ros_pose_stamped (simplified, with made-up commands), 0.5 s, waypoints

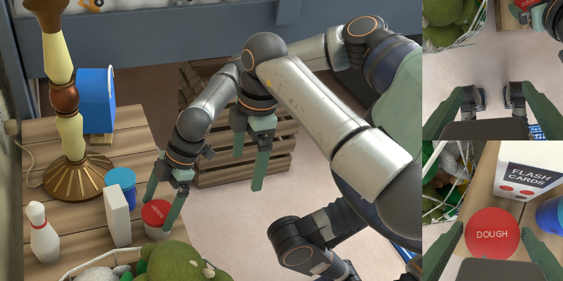R 554 -131 65, 36 10 -93, 26 -97 0, 80. L 410 -25 265, 0 0 -100, 0 -100 0, 80. Camera 684 476 805, -28 -71 -65, -95 32 6
right_pose: {position: {x: 0.5544, y: -0.1313, z: 0.0652}, orientation: {x: -0.973, y: -0.128, z: -0.190, w: 0.026}}
right_gripper: {position: 0.0800}
left_pose: {position: {x: 0.4101, y: -0.0253, z: 0.2647}, orientation: {x: 1.000, y: 0.000, z: 0.000, w: 0.000}}
left_gripper: {position: 0.0800}

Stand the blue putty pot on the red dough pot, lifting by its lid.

right_pose: {position: {x: 0.5575, y: -0.1386, z: 0.1066}, orientation: {x: -0.971, y: -0.143, z: -0.189, w: 0.029}}
